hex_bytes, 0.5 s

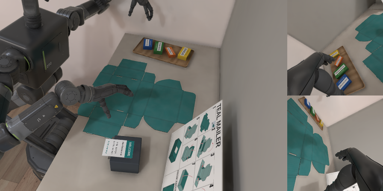R -73 705 645, 54 84 -5, 60 -34 73, 96, tips 15 -12 123, 21 106 124, 4 106 125, -13 107 122, -28 104 102. L 3 637 1254, 0 100 0, -94 0 33, 96, tips 15 12 123, 21 -106 124, 4 -106 125, -13 -107 122, -28 -104 102. Base. Camera 1674, 3 71 70, 100 -4 0

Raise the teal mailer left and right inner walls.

A5F63A7C79A5BC39590008008008008008008008008008008008008008008008008008057FE800800800000800800800800800800800800800800800800800800800800800800
